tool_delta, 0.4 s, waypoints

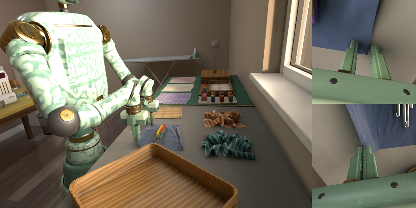R -117 416 782, 0 100 -1, 95 0 -30, 1. L -70 440 979, 1 100 0, -95 1 30, 21. Base. Camera 454, -3 33 95, 100 8 0

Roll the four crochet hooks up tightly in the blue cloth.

R500500501498500500499 L500501503500500500500 B500500500
